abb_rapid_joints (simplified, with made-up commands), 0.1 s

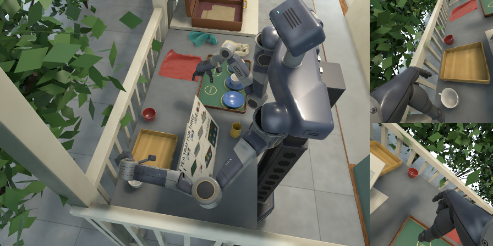R joints 6 -1 23 131 17 -96 -21, 363 -286 221, 0 0 -100, 100 -1 0, 62, tips 15 -6 124, 15 99 125, 6 44 74, -10 40 66, -21 39 60. L joints 48 76 -91 53 111 -59 -60, 608 289 197, 0 0 -100, -58 82 0, 96, tips 15 12 123, 23 -103 125, 7 -106 126, -10 -41 66, -21 -39 60. Torso joints 700. Base. Camera 283 744 1270, 10 -56 -82, -99 -17 0
T_ROB_R: MoveAbsJ [5.8,-1.4,22.9,131.3,17.3,-96.1,-20.9], v10, fine, tool0;
T_ROB_R: g_MoveTo 61.8;
T_ROB_R: Set_thumb [15.1,-5.7,124.3];
T_ROB_R: Set_index [15.0,98.6,125.1];
T_ROB_R: Set_middle [6.1,43.6,74.0];
T_ROB_R: Set_ring [-9.7,40.1,65.9];
T_ROB_R: Set_little [-21.0,39.2,59.7];
T_ROB_L: MoveAbsJ [48.3,76.0,-90.5,53.4,110.5,-59.1,-59.7], v10, fine, tool0;
T_ROB_L: g_MoveTo 96.0;
T_ROB_L: Set_thumb [14.6,11.7,123.1];
T_ROB_L: Set_index [23.3,-103.4,125.1];
T_ROB_L: Set_middle [6.5,-106.4,125.5];
T_ROB_L: Set_ring [-9.9,-40.5,65.7];
T_ROB_L: Set_little [-21.0,-38.8,59.7];
Set_torso [699.7];
Set_base [0.0,0.0,0.0];

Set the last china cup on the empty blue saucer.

T_ROB_R: MoveAbsJ [5.8,-1.6,22.8,131.2,17.4,-95.8,-21.0], v10, fine, tool0;
T_ROB_R: g_MoveTo 61.7;
T_ROB_R: Set_index [15.1,98.0,125.1];
T_ROB_R: Set_middle [6.1,43.6,73.2];
T_ROB_R: Set_ring [-9.7,40.2,65.0];
T_ROB_R: Set_little [-21.5,39.2,59.0];
T_ROB_L: MoveAbsJ [47.1,73.3,-92.2,50.5,111.1,-56.4,-62.8], v200, fine, tool0;
T_ROB_L: Set_thumb [14.7,11.3,122.9];
T_ROB_L: Set_index [23.5,-105.7,124.2];
T_ROB_L: Set_middle [6.4,-105.8,125.5];
T_ROB_L: Set_ring [-9.9,-40.5,65.8];
T_ROB_L: Set_little [-20.7,-38.8,59.7];
Set_torso [700.6];
Set_base [0.0,-0.1,0.0];
